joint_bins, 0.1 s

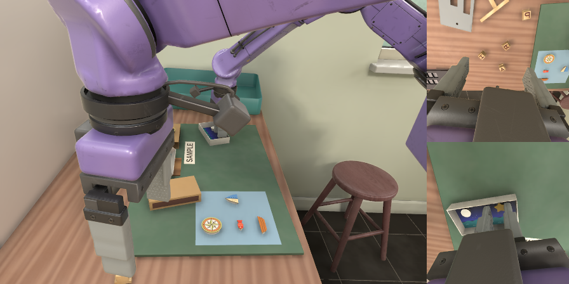R joints 127 -3 -12 83 29 -51 146, 580 -305 37, 4 -1 -100, -52 86 -3, 22. L joints 145 16 14 76 3 -86 34, 580 280 231, 0 0 -100, 0 -100 0, 94. Torso joints 688. Base. Camera 473 488 466, 14 -85 -51, -98 -18 5

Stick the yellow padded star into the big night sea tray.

130 128 128 133 127 142 121 60 128 128 128 128 128 128 128 255 128 128 128 128
